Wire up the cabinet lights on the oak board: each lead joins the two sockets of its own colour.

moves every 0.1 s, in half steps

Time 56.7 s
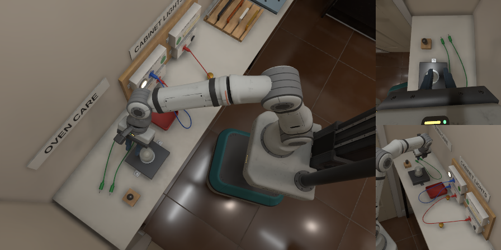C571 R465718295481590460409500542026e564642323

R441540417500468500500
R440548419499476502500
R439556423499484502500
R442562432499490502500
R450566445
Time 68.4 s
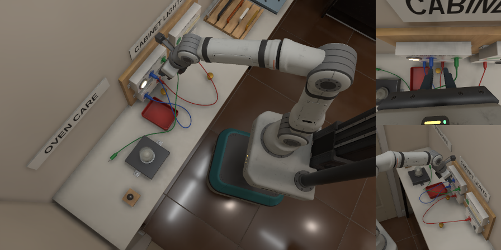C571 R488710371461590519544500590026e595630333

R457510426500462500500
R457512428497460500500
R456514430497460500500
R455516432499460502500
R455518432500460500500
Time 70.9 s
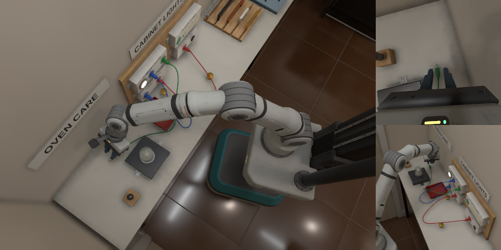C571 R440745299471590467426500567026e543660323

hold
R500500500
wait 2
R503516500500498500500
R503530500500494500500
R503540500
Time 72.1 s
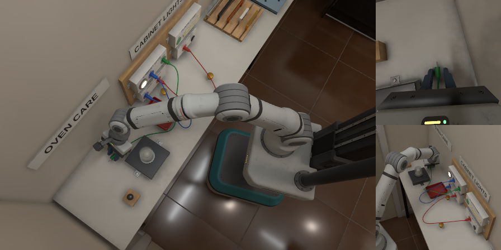C571 R441755298472590466423500564026e541663323

hold
R500502500500500500474
hold
hold
hold
hold
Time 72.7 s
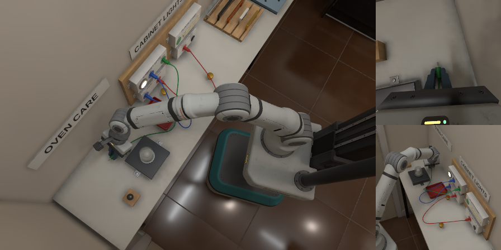C571 R441755299471590466423499564013e541663323

hold
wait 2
R501486498
R504466501
R513436509
R525420520
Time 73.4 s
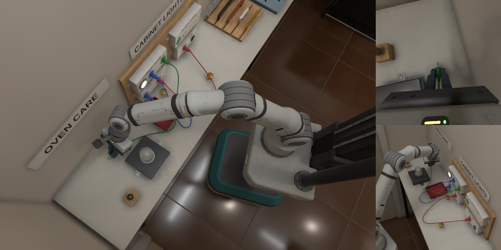C571 R442746300471590466423500564013e543660323

R537412534
R549414545
R558422556
R564432562
R566442569501506498500
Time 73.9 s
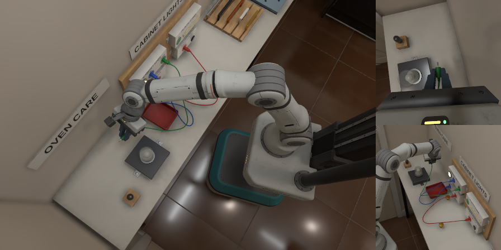C571 R457726314471590466424500565013e559646328

R569448573501514498500
R566458569501524498500
R562466565500532500500
R555474564500538500500
R552476561501540498500
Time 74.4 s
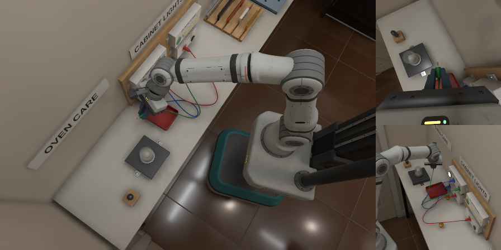C571 R473716331463589475444500583013e579635332

R552480558501538498500
R551482560501538498500
R551484560500538500500
R549486562500540500500
R549488562501540498500
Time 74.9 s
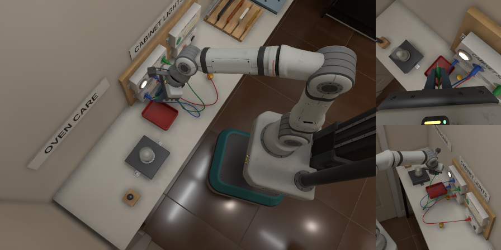C571 R487712347457589489476500597013e595630332

R549490562501538498500
R550492565500538500500
R550494565500538500500
R547496565501538498500
R547498565501540498500
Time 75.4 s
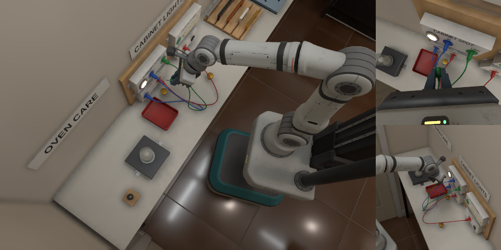C571 R500711364456590505511500599013e606628330

R546500567500540500500
R546502567500538500500
R545506568501538498500
R544508573501538498500
R546514584501534498500
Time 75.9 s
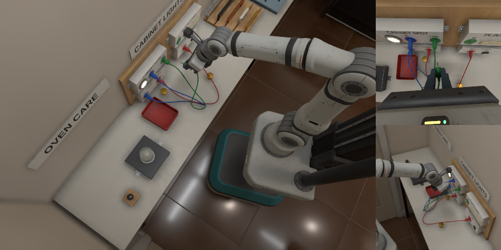C571 R512712383460590519545501589013e610627330

R546520591500528500500
R534526590500516500500
R518528581
R501526562
R487518542
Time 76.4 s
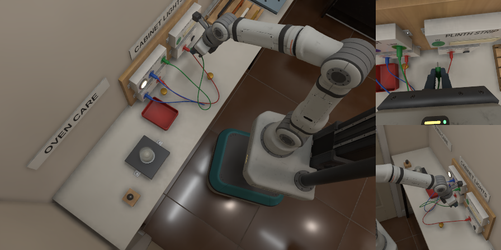C571 R517719403462590523553501585013e605628336

R484508523
R488502511
R492498504
R496500502
hold
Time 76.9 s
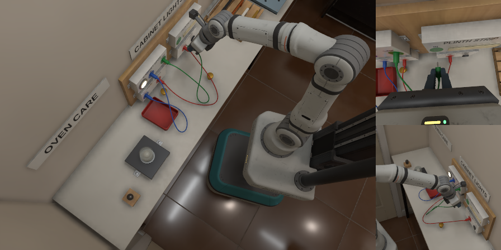C571 R515719406462590523553500585013e602629339

hold
hold
hold
hold
hold
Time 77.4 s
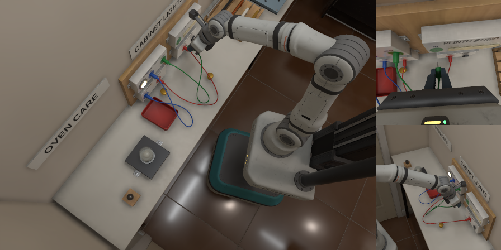C571 R515719406462590523553500585013e602629339

hold
hold
hold
R489500505
R480500511
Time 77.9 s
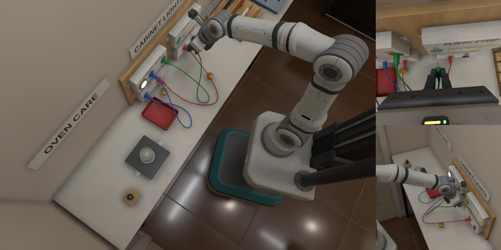C571 R513719406462590523553500585013e601629339

R477500515
R478500514
R482500512502502501500
R486500510
R489498509
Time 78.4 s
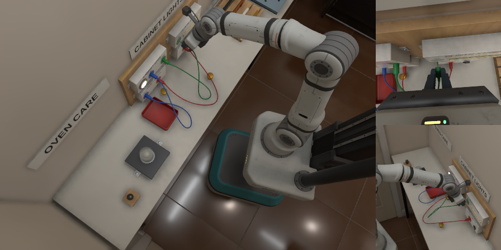C571 R508719410462590524554500584013e597631343

R490498508
R491500506
R491500506
hold
hold
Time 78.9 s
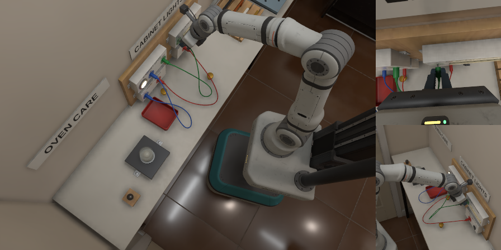C571 R506719411463590524554500584013e595631344

hold
R491500506
R486500510
R482500512
R481500513
R483500510
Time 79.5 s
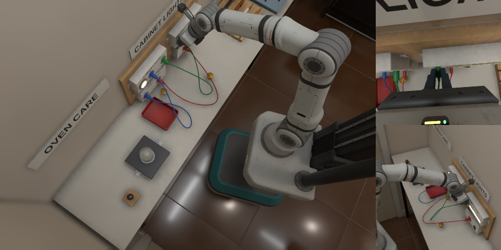C571 R505719412463590523554500584013e593632346

hold
hold
R490500508
R495500504
R497500500
